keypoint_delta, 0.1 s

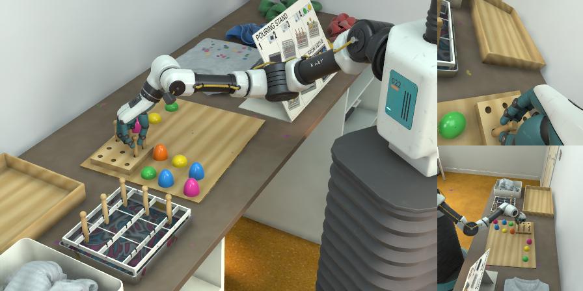R -230 948 1434, 0 100 0, -95 0 -31, 8, tips 15 33 124, 24 55 126, 7 57 125, -10 40 66, -21 39 59. Base. Camera 1025, 0 56 83, 100 0 0

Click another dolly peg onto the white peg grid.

R499478499493500498508500503t501512497i499498499m499494498r500500497l500500497 B500500500
